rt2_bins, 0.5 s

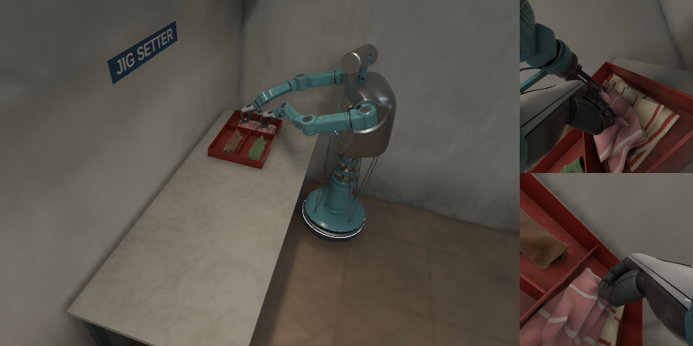R 694 -184 53, 2 0 -100, 96 -28 2, 0, tips 15 46 122, 22 58 125, 4 56 124. L 564 -150 53, 15 -6 -99, -91 38 -16, 0, tips 15 -43 122, 20 -56 124, 4 -53 124. Base. Camera 660 1740 1292, -3 -75 -66, -100 -1 6

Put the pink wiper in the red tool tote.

0 124 116 120 128 128 125 255 128 128 128 128 128 128 128 128 128 124 116 121 130 132 129 254 128 128 128 128 128 128 128 128 128 128 128 128
